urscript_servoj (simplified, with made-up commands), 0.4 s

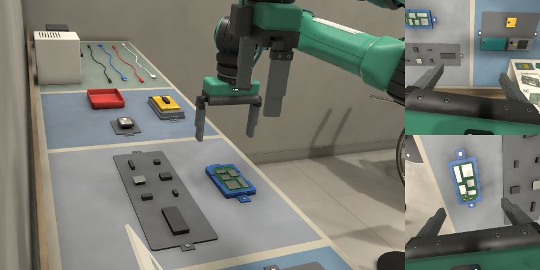R joints 103 72 -95 126 -84 93 -45, 448 -342 111, 1 -1 -100, 99 16 1, 110. L joints 118 10 -88 89 -62 96 -99, 498 -61 297, 0 0 -100, 0 100 0, 110. Torso joints 559. Camera 701 462 469, -22 -89 -40, -97 21 8
right: servoj([1.7938, 1.2601, -1.6649, 2.2027, -1.4660, 1.6266, -0.7864])
right: rq_move(0)
left: servoj([2.0621, 0.1768, -1.5439, 1.5601, -1.0871, 1.6826, -1.7237])
left: rq_move(0)
set_torso([0.559])

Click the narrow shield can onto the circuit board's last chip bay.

halt
